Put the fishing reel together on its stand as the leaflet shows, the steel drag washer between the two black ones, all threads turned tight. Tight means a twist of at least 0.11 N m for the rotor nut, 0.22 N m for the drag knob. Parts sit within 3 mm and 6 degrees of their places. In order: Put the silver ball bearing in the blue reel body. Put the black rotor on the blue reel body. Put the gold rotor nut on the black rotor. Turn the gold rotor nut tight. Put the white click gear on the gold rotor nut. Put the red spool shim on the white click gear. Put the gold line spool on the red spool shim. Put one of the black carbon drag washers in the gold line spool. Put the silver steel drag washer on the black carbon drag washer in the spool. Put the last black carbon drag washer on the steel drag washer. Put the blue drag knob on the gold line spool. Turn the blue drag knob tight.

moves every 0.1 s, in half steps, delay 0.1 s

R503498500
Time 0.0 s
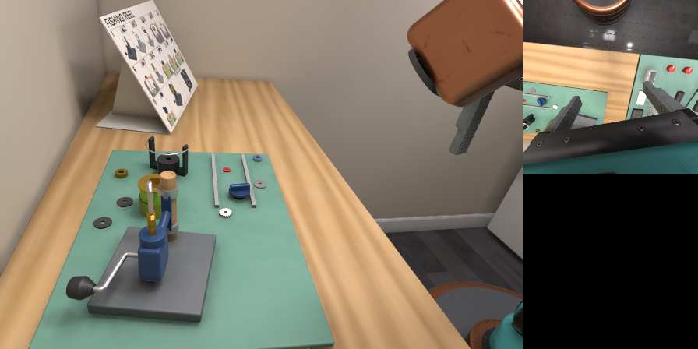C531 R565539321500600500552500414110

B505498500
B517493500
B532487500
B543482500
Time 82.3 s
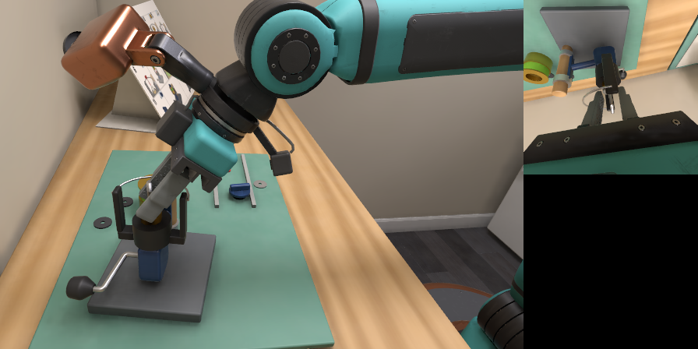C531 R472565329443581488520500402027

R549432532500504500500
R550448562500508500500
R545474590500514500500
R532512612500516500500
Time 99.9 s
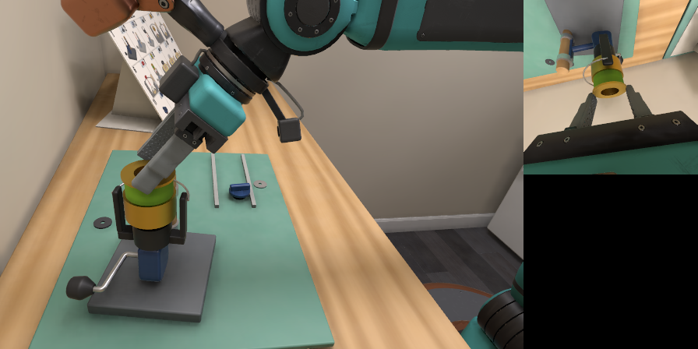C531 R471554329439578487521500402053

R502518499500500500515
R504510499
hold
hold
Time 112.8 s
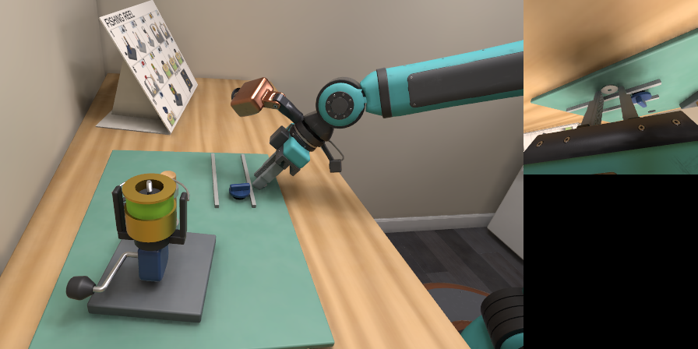C531 R507599402443582504493500400028

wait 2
R502482499
R500462494
R492432478500498500500
R481412456501496502500
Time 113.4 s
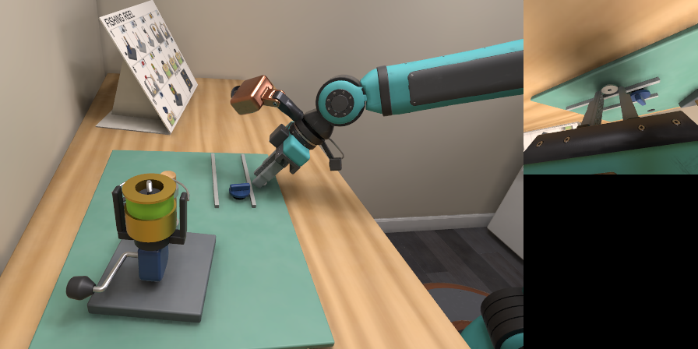C531 R506597402443582504493500400028

R467408428500492500500
R458414404500490500500
R449424391500488500500
R447428385500488500500
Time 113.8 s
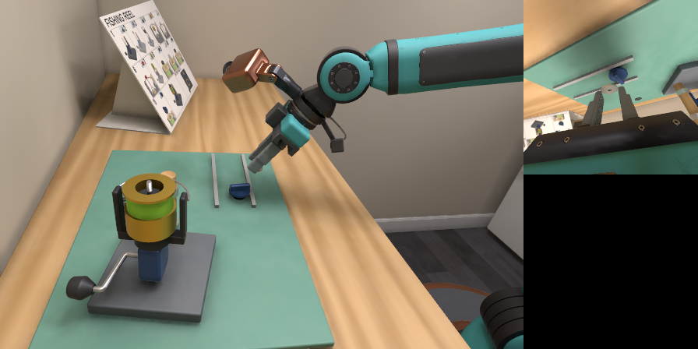C531 R502583392443582502497500400028

R445428384498486501500
R445426384498486501500
R445426384498486501500
R445428384498486501500
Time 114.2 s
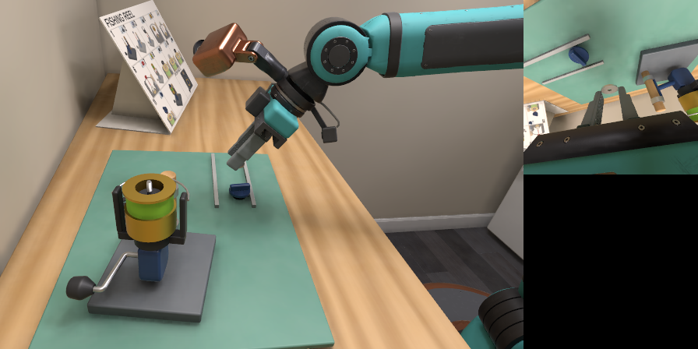C531 R493571373443582498504500400028

R445428384498488501500
R445428384498488501500
R447428385498488501500
R447430385498486501500
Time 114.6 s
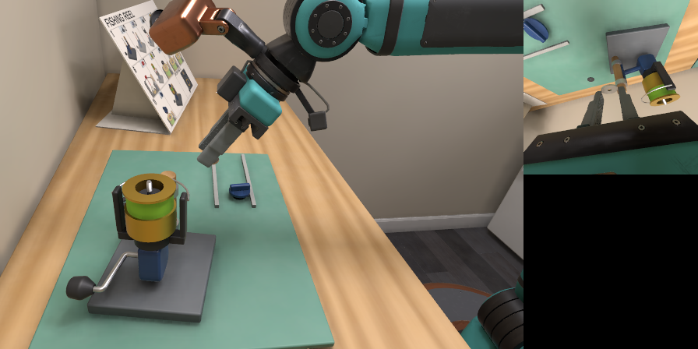C531 R483560354444583494511500401028

R447436385498486501500
R449448391498486501500
R462478419
R480506452
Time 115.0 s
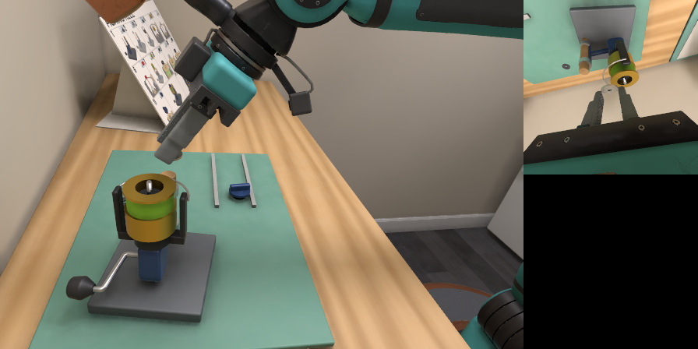C531 R474550335444583490518500402028

R494518481
hold
hold
hold
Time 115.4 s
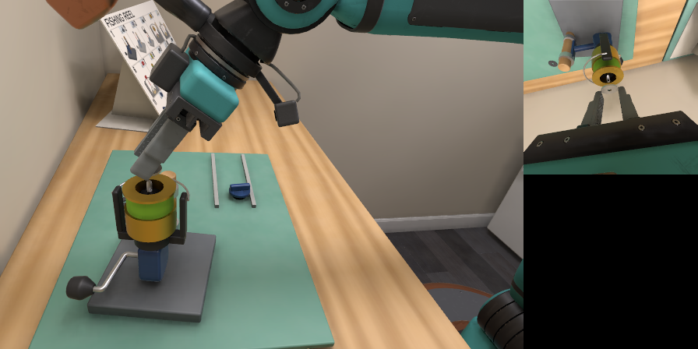C531 R471551329444582488520500402028

hold
R503506497
R503514497
R503518497
R503516500
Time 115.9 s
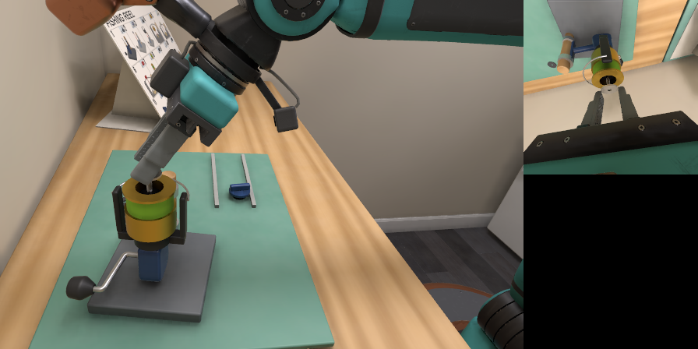C531 R471553329444582488520500402028

R503512500
R503508500
hold
R503500500
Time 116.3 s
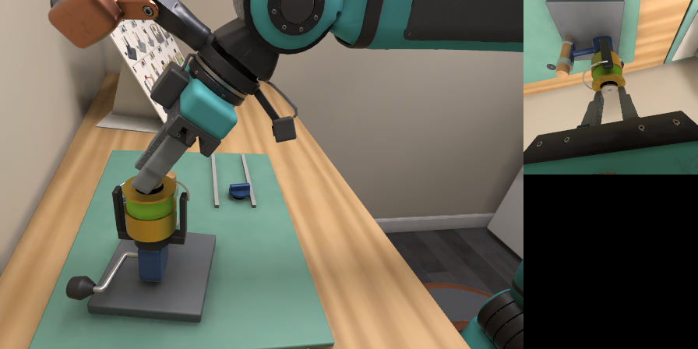C531 R471556329444582488520500402028

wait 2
R503498500
R503500500
hold
R502502499500500500508
hold
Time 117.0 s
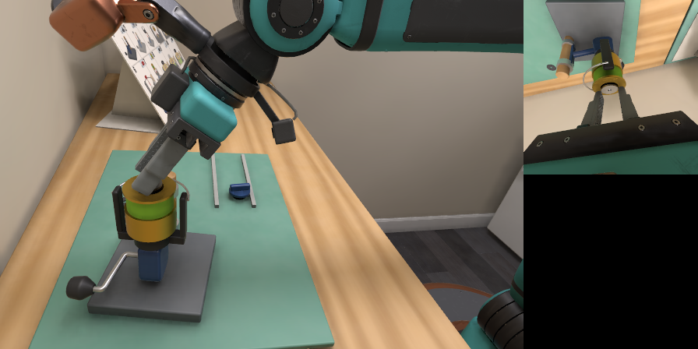C531 R471556329444582488520500402028

hold
hold
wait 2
R503482500
R500470506
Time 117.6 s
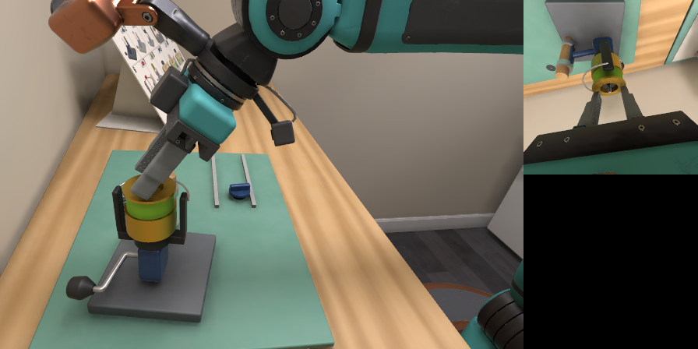C531 R471557329444582488520500402036

R489460528501504502500
R473468555500508503500
R458496580501512504500
R450526595500514506500
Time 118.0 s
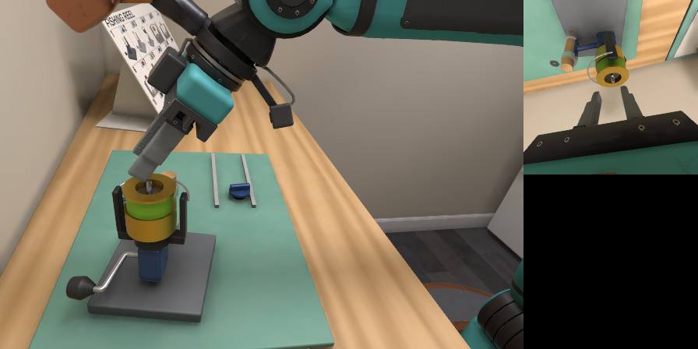C531 R468551334443582490518500402036

R446548604500514506500
R445556605500514506500
R446554606500516506500
R445558605501516504500
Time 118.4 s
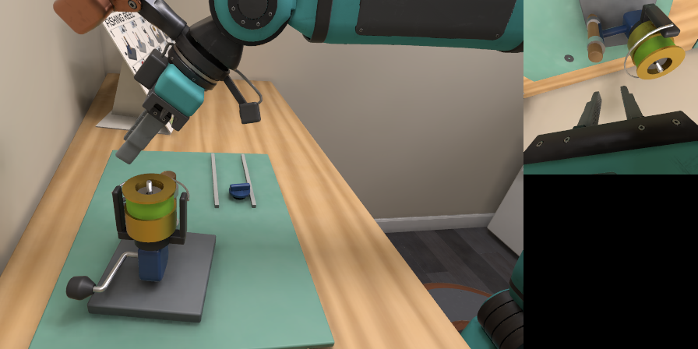C531 R460558349441580493511500401036

R448562599501516504500
R451568594501514504500
R459580582501512504500
R468590567501510504500
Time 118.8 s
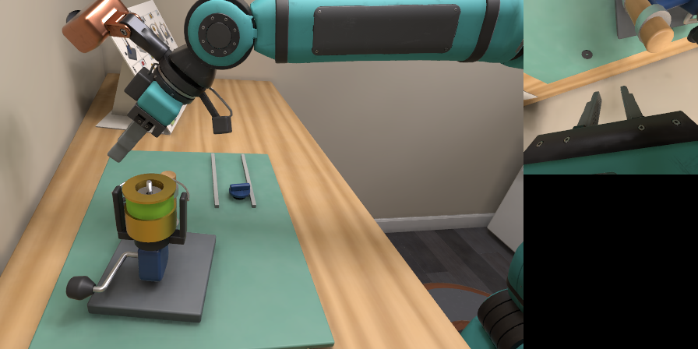C531 R451568366439579498503500400036

R478598545
R486600530500506503500
R495584515
R500562506
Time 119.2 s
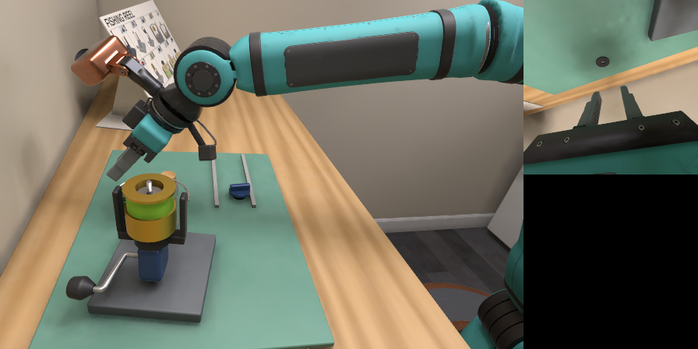C531 R446584375437578501498500400036

R503536500
hold
hold
hold
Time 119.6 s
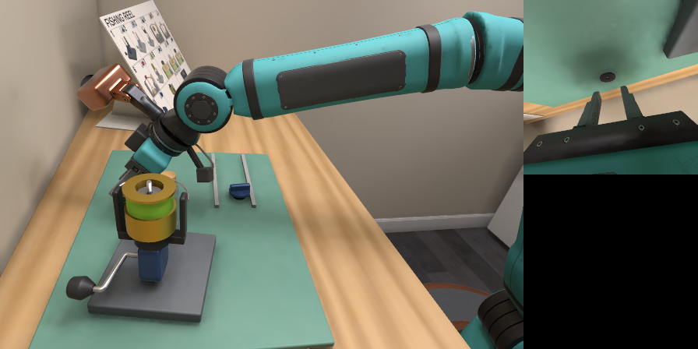C531 R445593376437578502497500400036

hold
R502508499
R503520500
R503528500
R503528500
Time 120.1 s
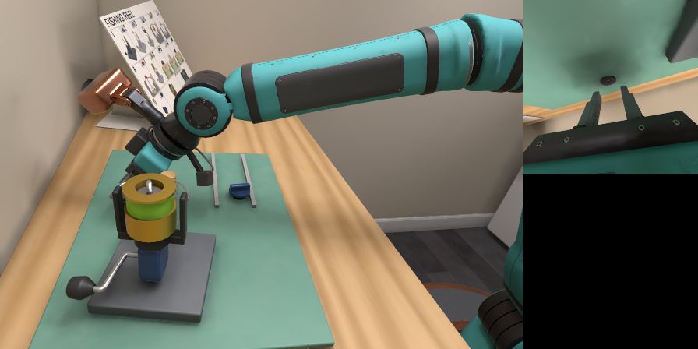C531 R445595376437578502497500400036

hold
R502506499
hold
R502498499500500500497
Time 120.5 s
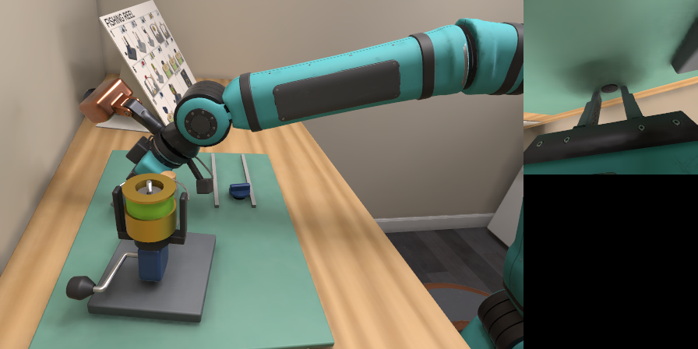C531 R445599376437578502497500400036

hold
R503496500500500500496
R503496500501500502497
hold
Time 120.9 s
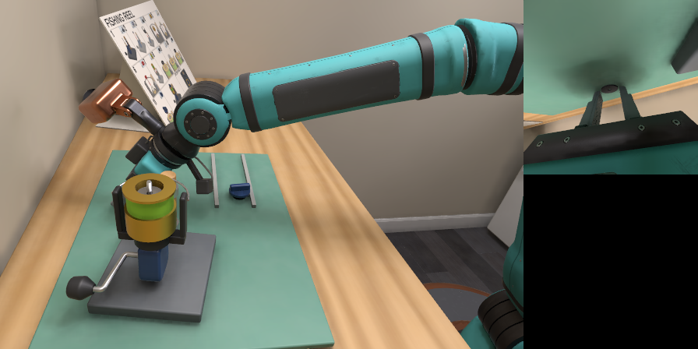C531 R445599376437578502497500400030

R503496500500500500497
hold
R503498500500500500497
hold
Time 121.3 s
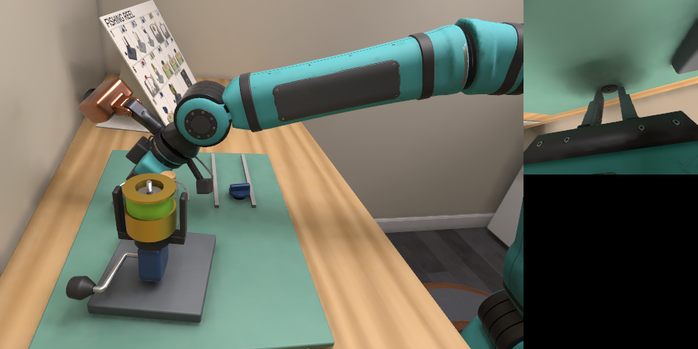C531 R445599376437578502497500400026

hold
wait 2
R502482499
R502466499
R502436499
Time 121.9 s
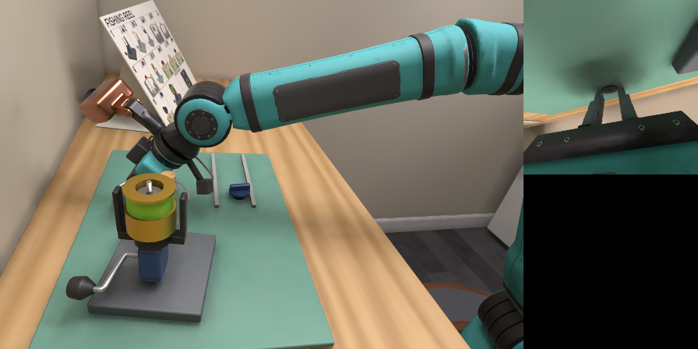C531 R445598376437578502497500400026

R504412499
R505394496
R506388492500498500500
R511388482500496500500
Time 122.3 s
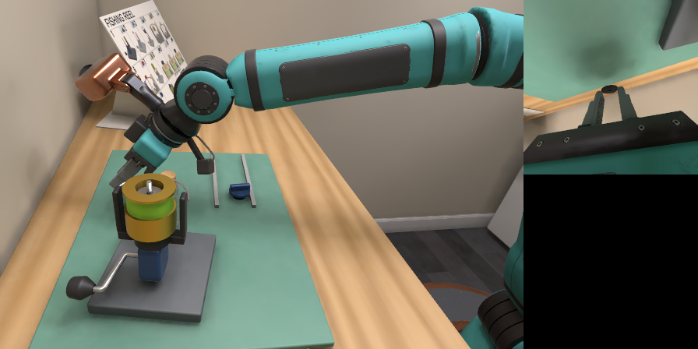C531 R445586376437578502497500400026

R521390469500494500500
R532396449500492500500
R541406431500490500500
R549422413500488500500
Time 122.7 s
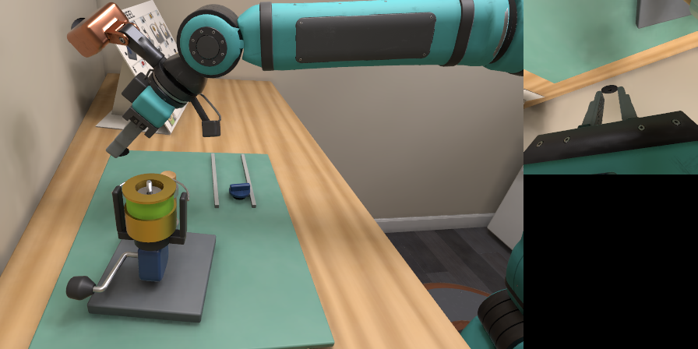C531 R448569372437578500500500400026

R555434401500486500500
R561442393500484500500
R561446390500484500500
R564448390498484501500
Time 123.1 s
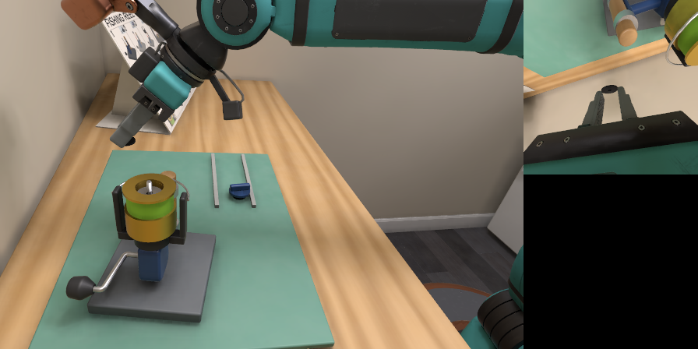C531 R457556354437578495508501400026

R562450391498484501500
R562458394498484501500
R557472401500486500500
R541498428500490500500
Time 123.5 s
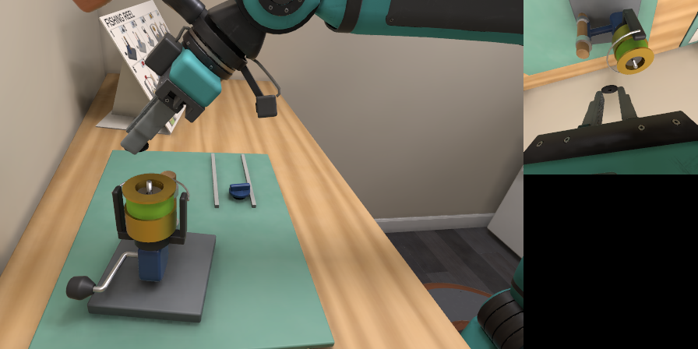C531 R466550339437577490516500401026

R525518458
R510522484499496498500
hold
hold
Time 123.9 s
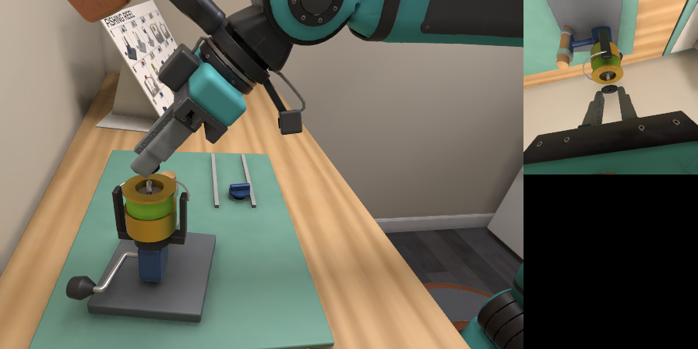C531 R471551329438577488520501402026

hold
R504506502
R506514500
R506518500
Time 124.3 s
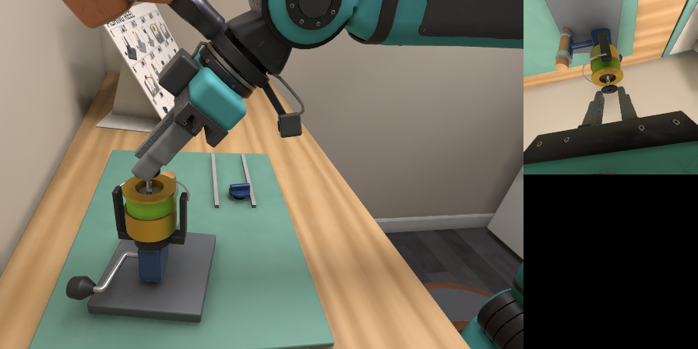C531 R471552329439578487521500402026

R506514500
R503510500
R503506500
R503504500
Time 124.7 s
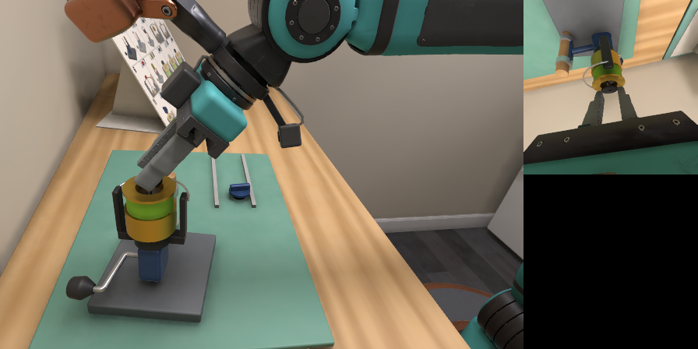C531 R472555329439578487521500402026

hold
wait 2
R503500500
hold
R502502499
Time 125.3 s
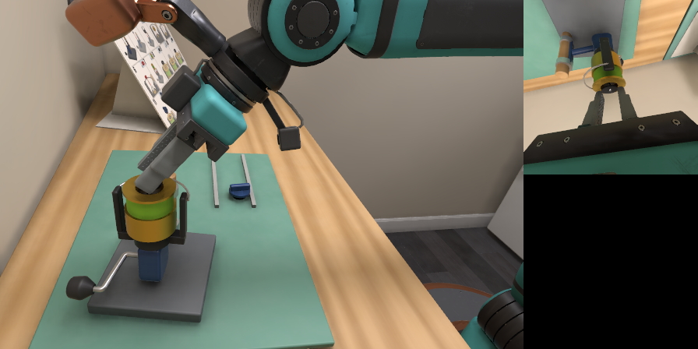C531 R472555329439578487521500402026

R502502499500500500510
hold
hold
hold
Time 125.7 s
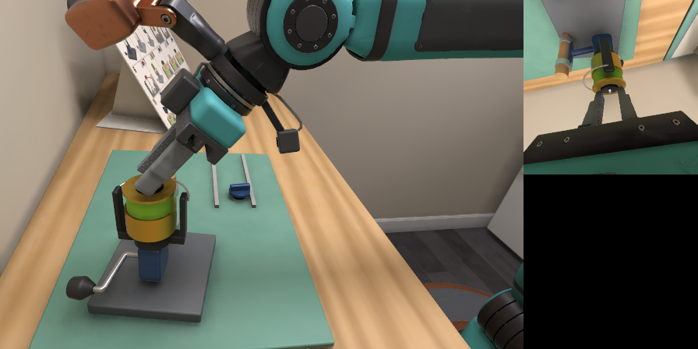C531 R471556329439578487521500402026

hold
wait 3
R513486502
R522476510502502499504
R538476536503504492500
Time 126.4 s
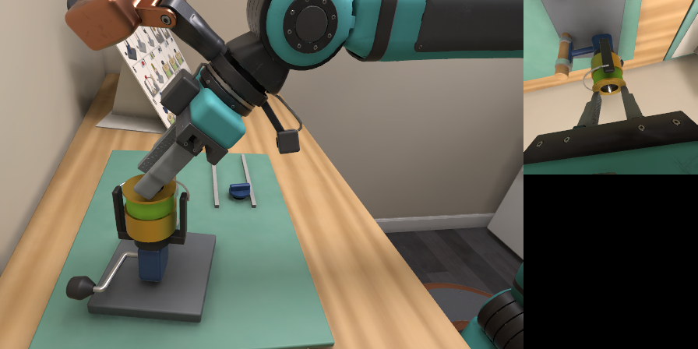C531 R472556329439578487521500402036

R547488565506508482500
R552512592507512471500
R550532607507514465503
R549546616507514462500
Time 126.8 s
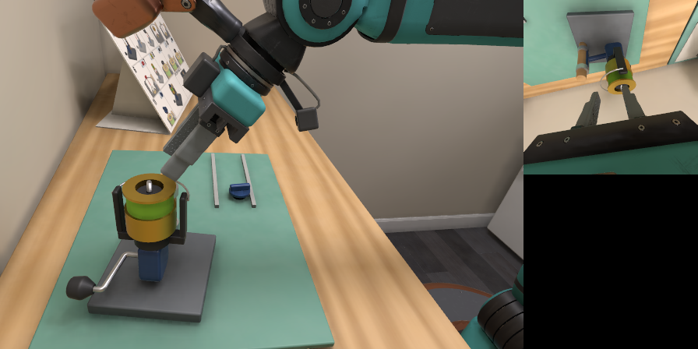C531 R478554338445583491518501402040

R547552617506514461504
R549552619506514461500
R549552619505514459503
R549552619505514459500
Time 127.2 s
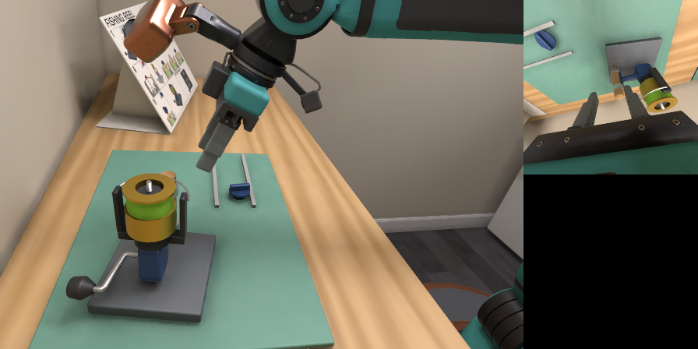C531 R486562357463593497510501400047

R547554617503514461503
R548556614502514462500
R544562607500512463500
R537576589500510469500
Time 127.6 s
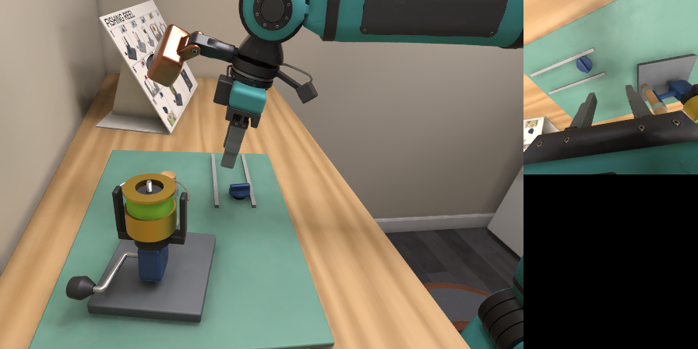C531 R493571376484599500502501400053

R527588566499508477500
R517580538
R510564518500502494500
R505536506
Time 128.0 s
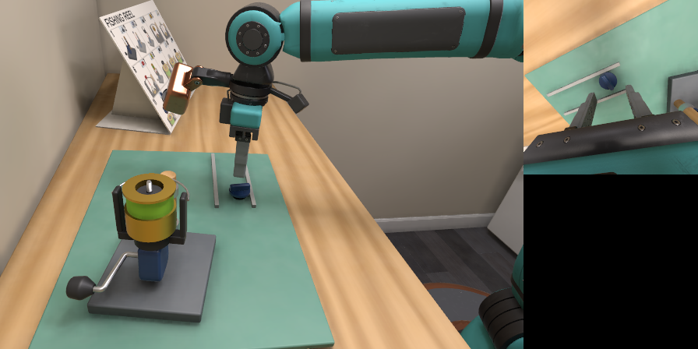C531 R498585389499600499497499400053

R504516502502500499500
hold
hold
hold
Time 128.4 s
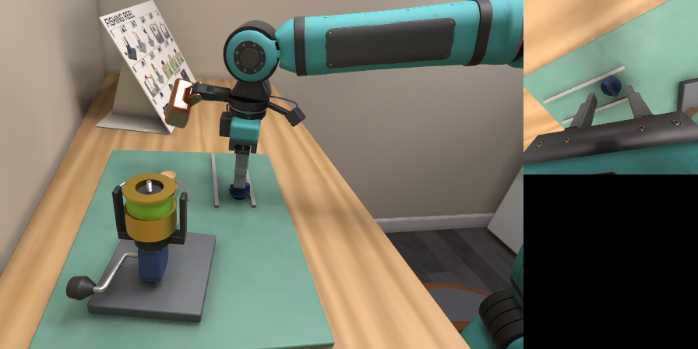C531 R498590390500600500497500400053

R502508499
R502520499
R502530499
R503534497
R502530499
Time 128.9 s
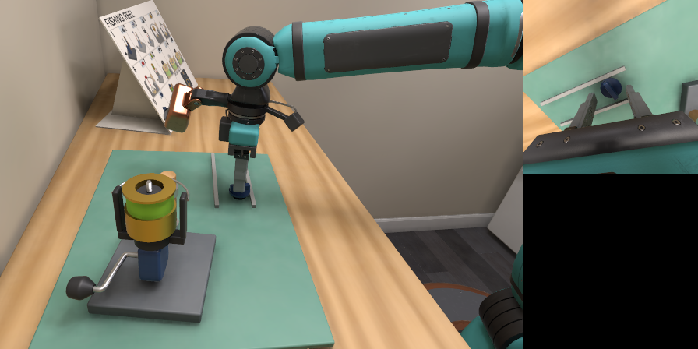C531 R498593390500600500497500400053

R503526497
R503516500
hold
hold
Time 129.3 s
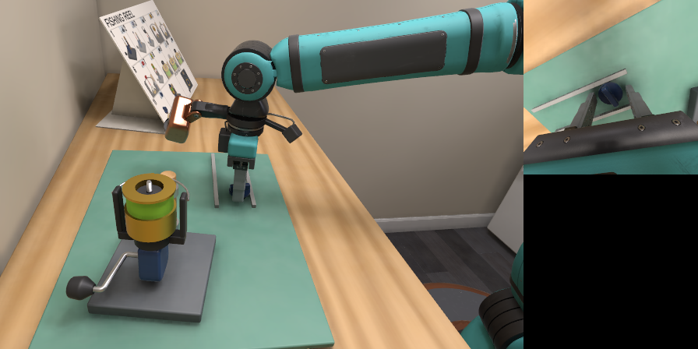C531 R498598389500600500497500400053

R503496500500500500494
hold
R502496499500500500494
hold
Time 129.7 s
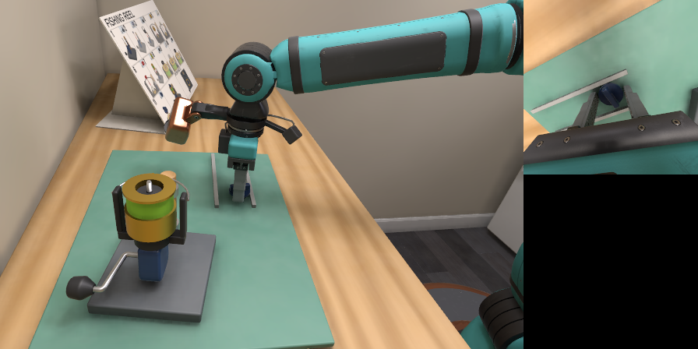C531 R498598390500600500497500400047

R502498499500500500494
hold
hold
hold
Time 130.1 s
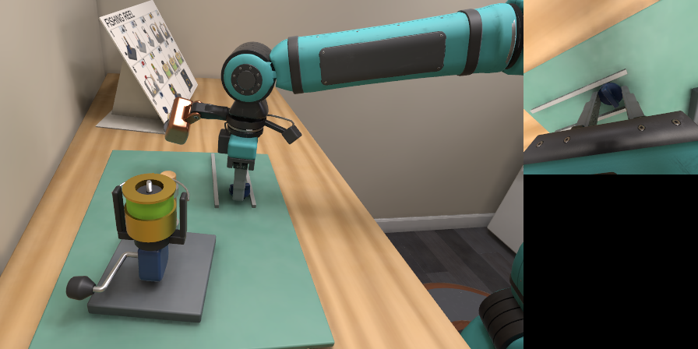C531 R498598389500600500497500400039

R503480500500492500494
R503460500500484500500
R502426499500472500500
R500404494500462500500
R496394483500454500500
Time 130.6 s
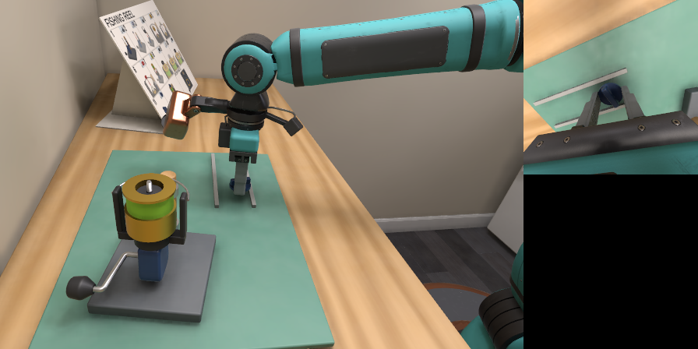C531 R498591389500600500507500400038

R489398465500452500500
R479412442500450500500
R471426422500450500500
R465436406498450501500
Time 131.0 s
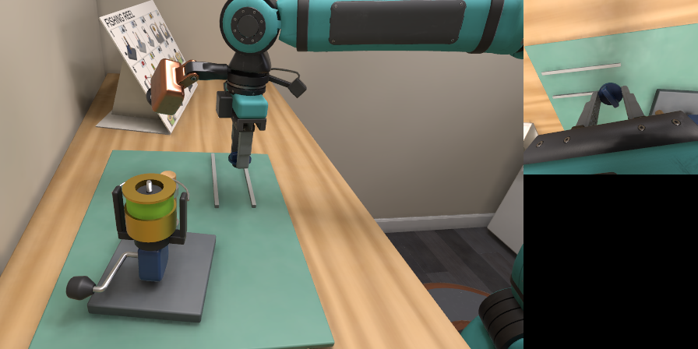C531 R496577385500600500531500405038

R461440402498452501500
R460442400498452501500
R461442399499452498500
R461440399499450498500
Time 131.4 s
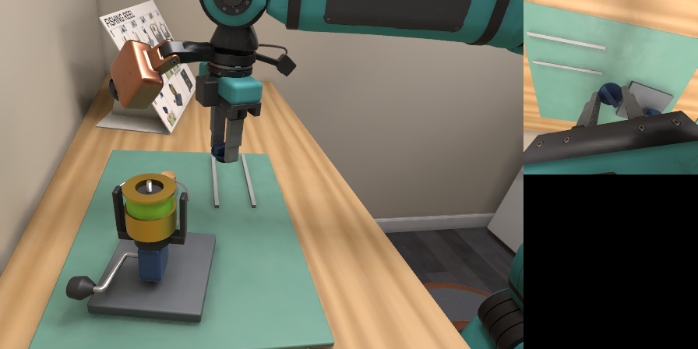C531 R490567370500600500556501417038

R460442398499450498500
R460440398498450501500
R460442398498450501500
R461440399498450501500
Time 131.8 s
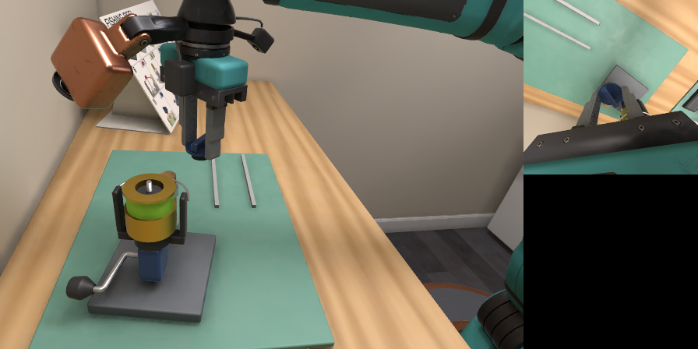C531 R483557353500600500578500437038

R461444402500450500500
R463454408500452500500
R470470418500454500500
R480498446500462500500
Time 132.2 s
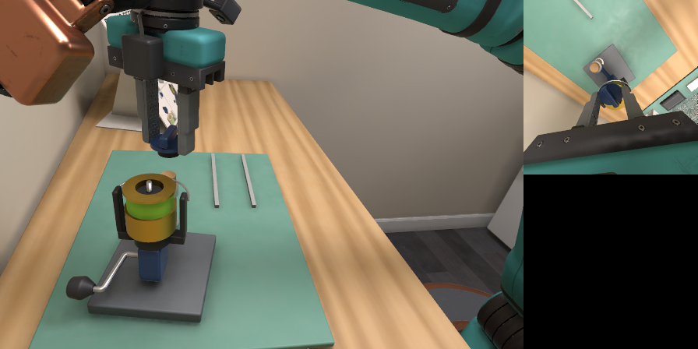C531 R475548335500600500594500465038

R492520472500472500500
R499524493500484500500
hold
hold
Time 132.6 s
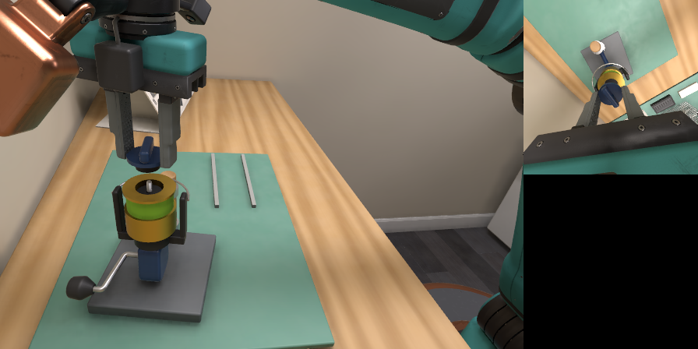C531 R473550330500600501598500480038

R503498497
hold
hold
R502506499
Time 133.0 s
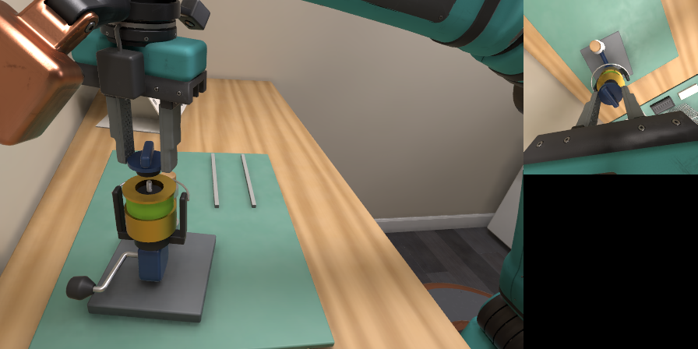C531 R473551330500600500598500480038

R502514499
R502518499
R504514499
R504510499
